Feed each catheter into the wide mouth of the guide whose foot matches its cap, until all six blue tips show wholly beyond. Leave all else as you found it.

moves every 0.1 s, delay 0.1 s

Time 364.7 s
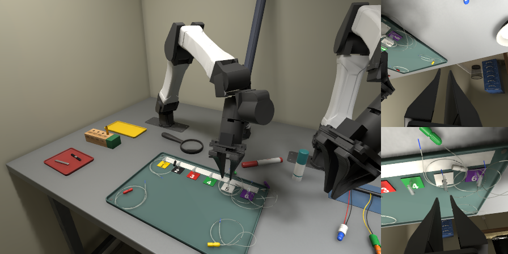C528 R519596361483592464592502462018 L565576324442580482528498404014

R509531538511525488497
R508540524510517493500
R508532513
hold
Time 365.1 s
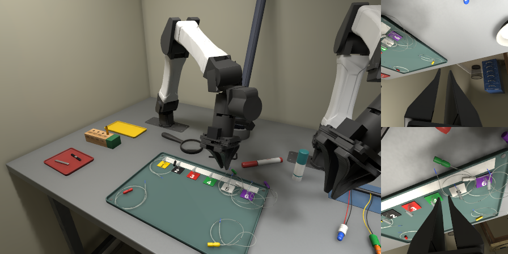C528 R519599372486596475580496441013 L565575324442580482528498404014

hold
hold
hold
hold
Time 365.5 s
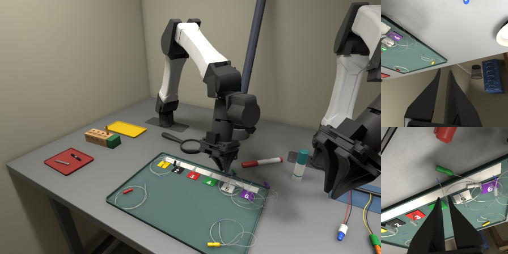C528 R520602373487596477578495437013 L565575324442580482528498404014

R506516502
R505521503
R505524503
R505526504
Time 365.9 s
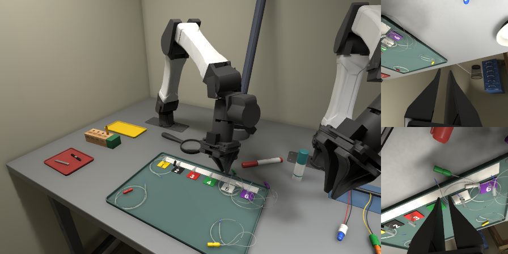C528 R520602372487596476578495437013 L565575324442580482528498404014

hold
hold
hold
hold
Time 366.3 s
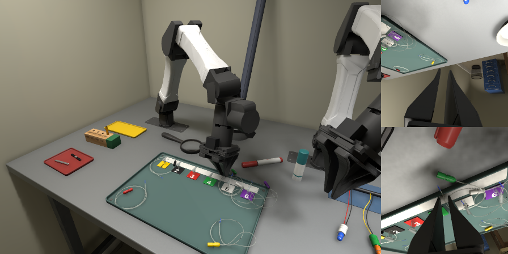C528 R520605373487596477578495437013 L565575324442580482528498404014

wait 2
R502513506504500501500
R499514508504499502500
R498514508505499502500
hold
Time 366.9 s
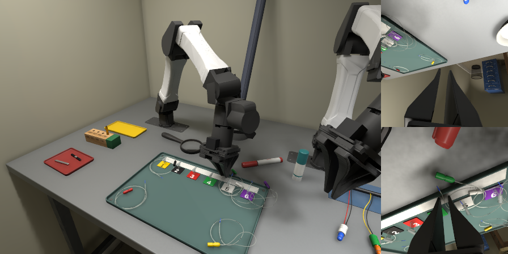C528 R520606372487596477578495437013 L565575324442580482528498404014

R499513508504499502497
hold
hold
R499512508504499502497
